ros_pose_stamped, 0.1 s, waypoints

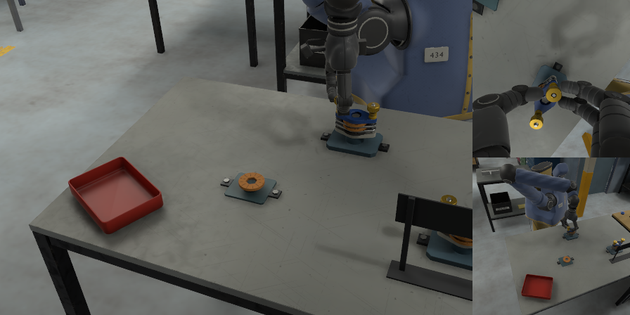R 448 -439 100, 0 1 -100, -98 22 0, 25, tips 0 -24 158, 15 23 160, -15 23 160. Base. Camera 1473 -818 773, -80 10 -59, 19 98 -8
pose: {position: {x: 0.4482, y: -0.4394, z: 0.1004}, orientation: {x: -0.625, y: 0.781, z: 0.004, w: 0.003}}
gripper: {position: 0.0251}
thumb: {thumb_x: 0.0000, thumb_y: -0.0245, thumb_z: 0.1584}
index: {index_x: 0.0152, index_y: 0.0234, index_z: 0.1601}
middle: {middle_x: -0.0152, middle_y: 0.0229, middle_z: 0.1602}
base: {forward: 0.0000, left: 0.0000, turn_left: 0.000}

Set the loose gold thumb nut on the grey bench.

pose: {position: {x: 0.4478, y: -0.4396, z: 0.1005}, orientation: {x: -0.625, y: 0.781, z: 0.004, w: 0.003}}
gripper: {position: 0.0154}
thumb: {thumb_x: 0.0000, thumb_y: -0.0196, thumb_z: 0.1592}
index: {index_x: 0.0152, index_y: 0.0187, index_z: 0.1602}
middle: {middle_x: -0.0152, middle_y: 0.0183, middle_z: 0.1602}
base: {forward: -0.0001, left: 0.0000, turn_left: 0.000}
